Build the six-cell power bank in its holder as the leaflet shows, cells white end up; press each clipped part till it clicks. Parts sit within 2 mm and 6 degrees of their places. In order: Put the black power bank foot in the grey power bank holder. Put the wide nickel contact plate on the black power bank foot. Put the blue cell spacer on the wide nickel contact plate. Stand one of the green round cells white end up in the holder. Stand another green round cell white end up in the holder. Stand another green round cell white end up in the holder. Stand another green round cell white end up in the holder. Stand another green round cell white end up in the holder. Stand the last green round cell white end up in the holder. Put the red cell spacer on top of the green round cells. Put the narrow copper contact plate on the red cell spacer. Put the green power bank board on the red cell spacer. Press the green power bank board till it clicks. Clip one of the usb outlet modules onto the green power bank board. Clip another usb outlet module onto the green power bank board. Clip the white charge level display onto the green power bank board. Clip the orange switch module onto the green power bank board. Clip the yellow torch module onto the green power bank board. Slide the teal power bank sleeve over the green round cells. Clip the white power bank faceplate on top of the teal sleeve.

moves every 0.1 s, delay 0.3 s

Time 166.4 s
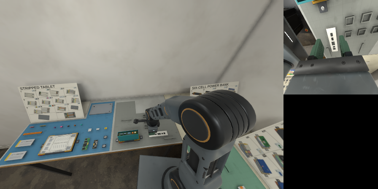C543 R522663327499600500488499599046e539545281

R502503501
hold
R500500500
hold
hold
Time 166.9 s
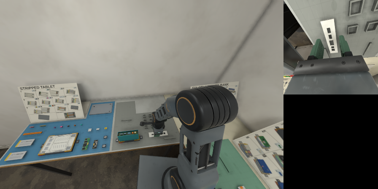C543 R528670328500600501488499599046e539547286

hold
R506504500
R511508500500501500500
R511515500
R507519500
R503517500
R501511500
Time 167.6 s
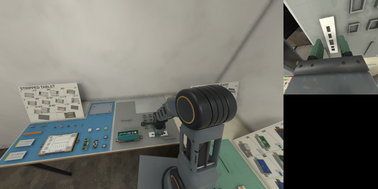C543 R531673328500600501489499599046e540548289

R500506500
hold
hold
R500499500500500500460
R500500500500500500460
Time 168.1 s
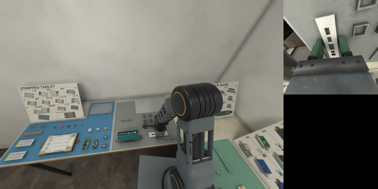C543 R532679328500600501489499599046e539551295

R500500500500500500460
hold
R500500500500500500462
R500500500
hold
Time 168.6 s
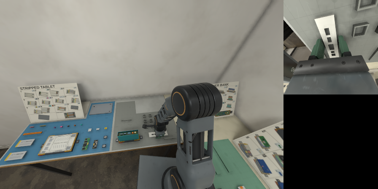C543 R532679328500600501489499599035e539551295

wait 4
R500493500
R499485500
R496472499
R491462499
R482457497
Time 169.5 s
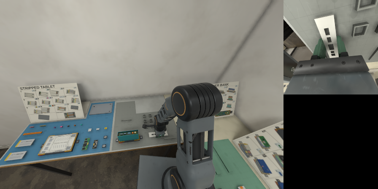C543 R532676328500600501489499599034e540550292

R473458495
R463465494
R456473493
R451481493499499501500
R449488492
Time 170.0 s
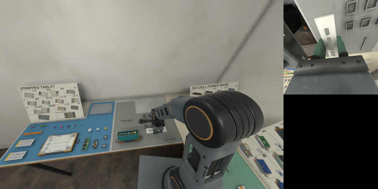C543 R521655326500600501489499599034e541543272

R447494491
R446499491500500500500
R449504492
R455507493500499501500
R468508495
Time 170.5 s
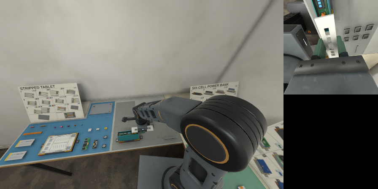C543 R497649321500600501488499599034e534543272

R481508497
R491505499
hold
hold
hold
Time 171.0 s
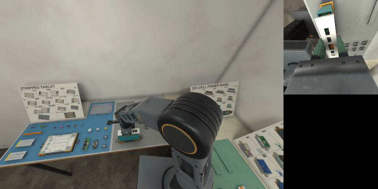C543 R479652319499600501487499599034e526546276

hold
R500502500
R500504500501500500500
R500505500
R500505499
R500506500
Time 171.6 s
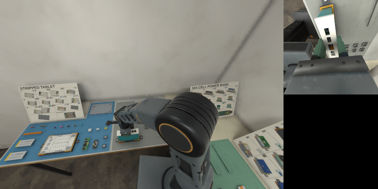C543 R479653319499600501487498599034e526546276

R500506500
R500505500
R500505500
R501507500
R501509500
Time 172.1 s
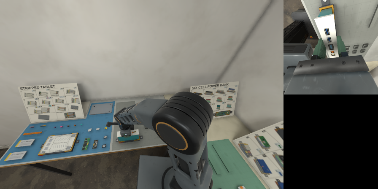C543 R479655319499600501487499599034e524547277

hold
hold
R500504500
R500500500
hold
hold
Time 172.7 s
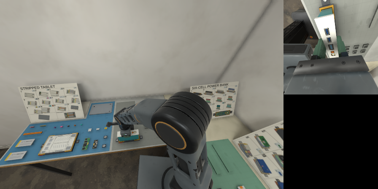C543 R479656319499600501487499599034e524547277

R500500500500500500510
R500500500500500500508
hold
hold
hold
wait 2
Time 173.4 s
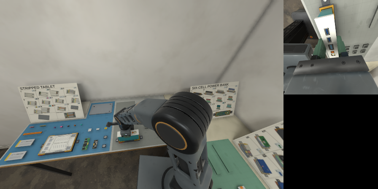C543 R479656318499600501487499599038e524547277

hold
R500494500
R500487500500500500528
R500478500
R500473501
R500472500
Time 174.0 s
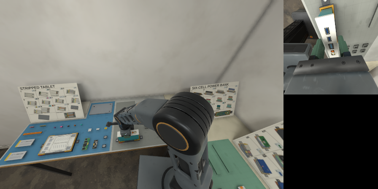C543 R479652318499600501487499599042e526546276

R500475500
R500480500
R500486500
R500493500
hold
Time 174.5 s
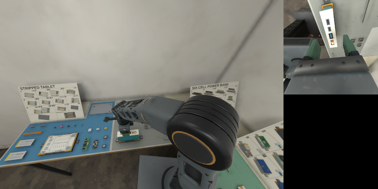C543 R479640318499600501487499599070e532544270

hold
hold
hold
hold
hold
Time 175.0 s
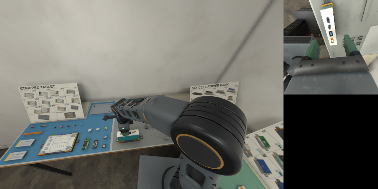C543 R479638318499600501487499599070e532543270

hold
hold
hold
hold
